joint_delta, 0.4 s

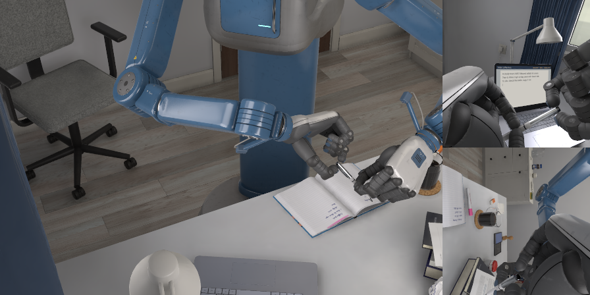R joints 55 -1 -64 84 -79 72 65, 530 360 291, 8 73 -68, -98 18 8, 11, tips 25 44 154, 25 90 157, 9 62 106, -14 57 94, -31 55 84. L joints -32 47 26 122 91 -41 12, 536 399 241, 20 -73 -65, -98 -11 -17, 0, tips 24 -55 154, 26 -76 156, 9 -64 89, -14 -61 79, -31 -60 72. Torso joints 464. Camera 1697 524 1247, -73 -30 -61, -36 93 -3

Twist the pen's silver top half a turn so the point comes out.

R507495482483511483485501t500500500i500500500m500500500r500500500l500500500 L500500500501500500501500t506475486i506526480m500500500r500500500l501500500
